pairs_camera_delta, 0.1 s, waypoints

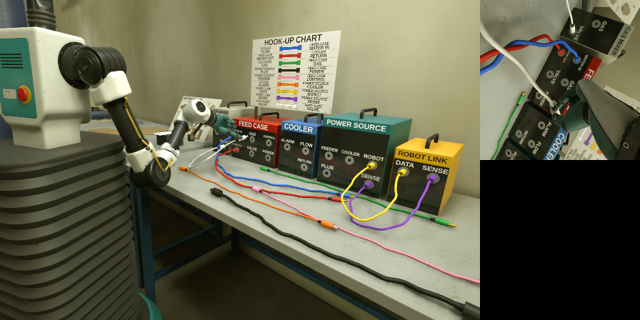R -3 -98 1151, 90 43 6, -3 -8 100, 3, tips 15 34 124, 16 59 125, 6 45 62, -10 43 55, -22 42 51. Base. Camera 377, 3 -96 -28

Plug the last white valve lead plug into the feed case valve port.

position x=-6 y=+13 z=+41 rotation rx=-3.0 ry=-13.6 rz=-0.1 grip=-3 thumb thumb_x=+5 thumb_y=+31 thumb_z=-14 index index_x=+6 index_y=-31 index_z=-16 middle middle_x=+0 middle_y=+0 middle_z=-1 ring ring_x=+0 ring_y=+0 ring_z=+0 little little_x=+1 little_y=-1 little_z=+0 | base forward=+0 left=+0 turn_left=+0.0
